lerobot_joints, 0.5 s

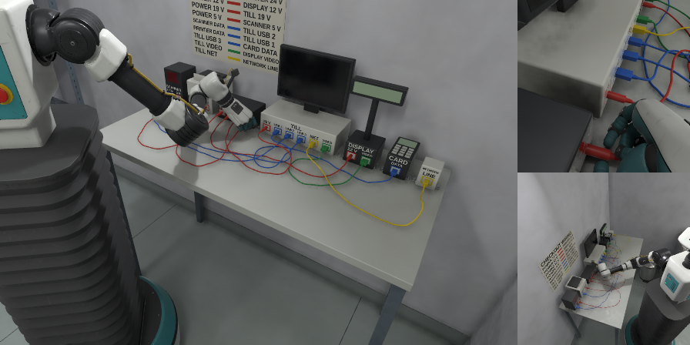R joints 1 40 84 4 -86 142, 375 -609 22, 46 -18 -87, -65 -73 -20, 8, tips 17 31 106, 18 64 107, 6 43 74, -10 40 66, -21 39 60. Torso joints 433. Base. Camera -853 -445 695, 79 -14 -59, -16 -99 3
{"j1.pos": 1.1, "j2.pos": 40.2, "j3.pos": 84.1, "j4.pos": 4.3, "j5.pos": -86.0, "j6.pos": 142.0, "grip.pos": 8, "thumb_x.pos": 17.2, "thumb_y.pos": 30.8, "thumb_z.pos": 106.5, "index_x.pos": 17.7, "index_y.pos": 64.0, "index_z.pos": 107.4, "middle_x.pos": 6.3, "middle_y.pos": 43.5, "middle_z.pos": 74.0, "ring_x.pos": -9.9, "ring_y.pos": 40.1, "ring_z.pos": 66.0, "little_x.pos": -21.3, "little_y.pos": 39.1, "little_z.pos": 59.6, "t1.pos": 432.6, "forward.pos": 0.0, "left.pos": 0.0, "turn_left.pos": 0.0}

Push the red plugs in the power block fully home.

{"j1.pos": 1.5, "j2.pos": 39.6, "j3.pos": 83.0, "j4.pos": 3.6, "j5.pos": -85.2, "j6.pos": 141.9, "grip.pos": 2, "thumb_x.pos": 17.2, "thumb_y.pos": 35.9, "thumb_z.pos": 106.4, "index_x.pos": 17.7, "index_y.pos": 60.0, "index_z.pos": 107.3, "middle_x.pos": 6.3, "middle_y.pos": 43.5, "middle_z.pos": 74.0, "ring_x.pos": -10.1, "ring_y.pos": 40.1, "ring_z.pos": 65.4, "little_x.pos": -21.2, "little_y.pos": 39.1, "little_z.pos": 59.4, "t1.pos": 432.6, "forward.pos": 0.0, "left.pos": 0.0, "turn_left.pos": 0.0}
